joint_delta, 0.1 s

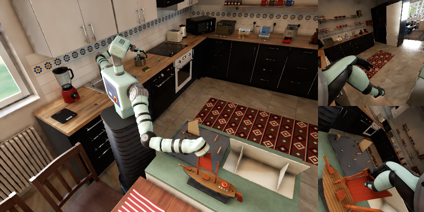R joints -32 57 60 73 134 -117 -50, 128 -694 287, 11 -13 -99, 78 62 0, 0, tips 14 35 104, 18 47 106, 4 42 103. L joints -4 90 21 103 135 -73 42, 401 401 479, 0 -57 -82, -100 0 0, 62, tips 13 -2 105, 20 -77 106, 5 -77 106. Torso joints 452. Base. Camera -430 -1172 1164, 42 69 -58, 82 -56 -7

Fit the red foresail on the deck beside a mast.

R504496497498493502494500t498515493i499493497m500493496 L500500500500500500500501t500500500i500500500m500500500 B500500500
